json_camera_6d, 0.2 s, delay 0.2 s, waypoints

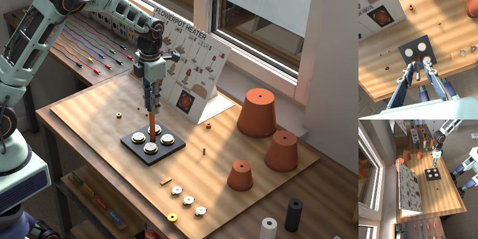R -89 -47 1725, 0 78 62, 54 53 -66, 33. Base. Camera 1217, 0 -78 -62
{"arm": {"position": [-0.089, -0.047, 1.725], "rotation": [0.844, -0.330, 0.422, 0.536, 0.525, -0.661], "gripper": 0.033}, "base": [0.000, 0.000, 0.000]}

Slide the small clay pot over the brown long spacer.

{"arm": {"position": [-0.088, -0.050, 1.722], "rotation": [0.844, -0.328, 0.424, 0.536, 0.526, -0.660], "gripper": 0.041}, "base": [0.001, 0.001, 0.000]}
